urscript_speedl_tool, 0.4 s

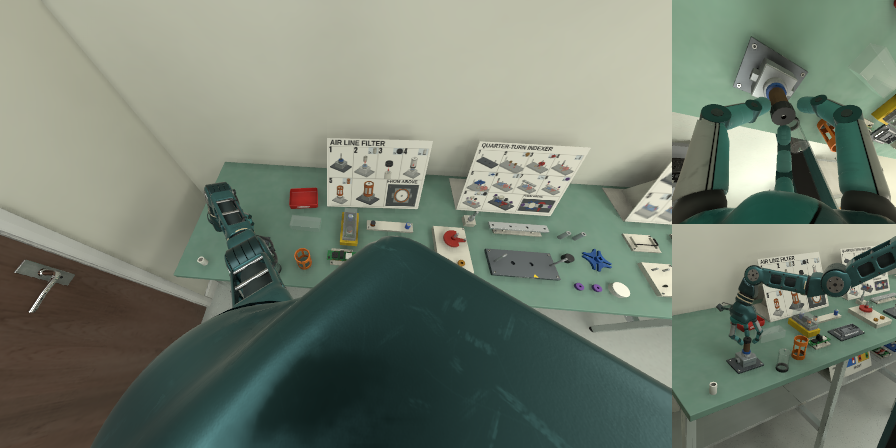R -344 753 391, 25 97 -2, 97 -25 -6, 37, tips 0 -27 152, 23 13 153, -23 14 153. Base. Camera 1718, 0 87 50, 100 0 0

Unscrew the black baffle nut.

speedl(in_tool([0.003, 0.000, 0.001, 0.02, -0.39, 1.56]), a=5)
rq_move(191)
set_thumb([0.000, 0.000, 0.000])
set_index([0.000, 0.000, 0.000])
set_middle([0.000, 0.000, 0.000])
set_base([0.000, 0.000, 0.000])
